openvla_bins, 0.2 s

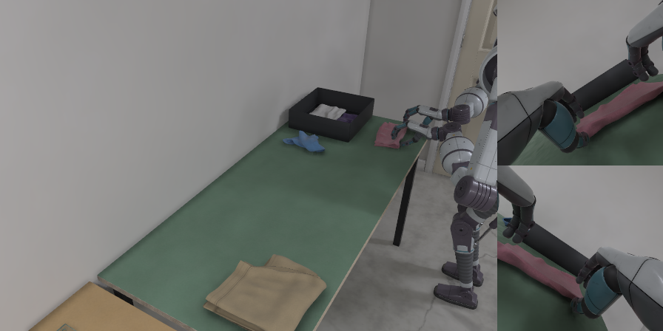R 852 -218 2321, -51 50 71, -68 -73 3, 32, tips 21 32 153, 30 84 154, 6 84 154. L 749 -130 2176, -51 50 70, 68 73 -3, 32, tips 21 -32 153, 30 -84 154, 5 -85 155. Base. Camera 1905, -2 -85 -52

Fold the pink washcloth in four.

133 129 125 127 128 127 68 128 128 128 128 128 128 128 128 128 133 129 125 128 128 127 69 128 128 128 128 128 128 128 128 128 128 128 128
